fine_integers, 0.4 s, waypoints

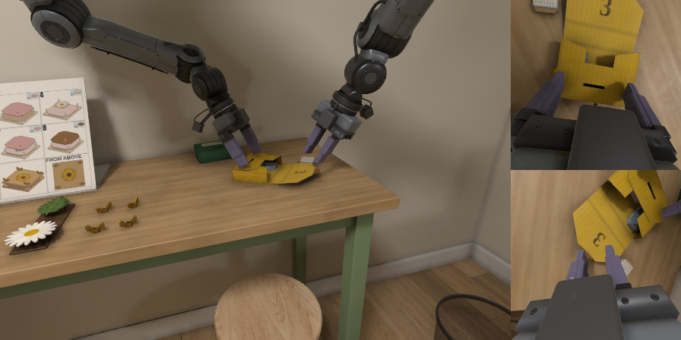R 390 -244 66, -2 47 -88, 45 79 42, 30. L 386 -72 50, 1 -47 -88, -100 -2 0, 92. Base. Camera -285 -368 310, 85 36 -38, 37 -93 -6
39025,-24395,6595,-6644,-28490,-7107,2972,38594,-7152,5012,19656,-19313,4913,9223,0,0,0

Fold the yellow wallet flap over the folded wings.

38901,-26499,5700,-739,-30241,-7515,2972,38509,-6973,4718,19702,-19300,4869,9241,-3,-1,0
